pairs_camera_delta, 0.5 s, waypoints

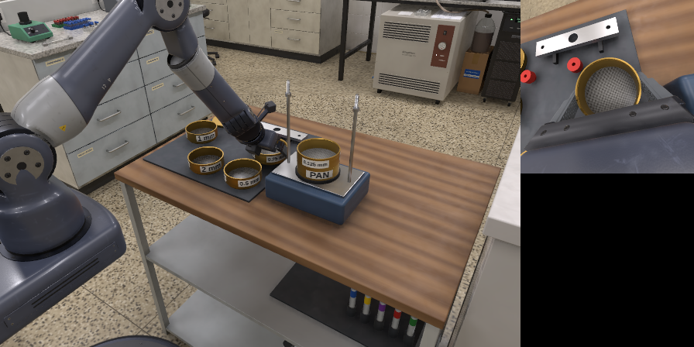R 28 -71 1174, 37 27 89, 86 26 -44, 103. Base. Camera 628, -4 -83 -55

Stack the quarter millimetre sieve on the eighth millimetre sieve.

position x=-17 y=-49 z=-76 rotation rx=+0.0 ry=+0.5 rz=+0.3 grip=-10 | base forward=+0 left=+0 turn_left=+0.0
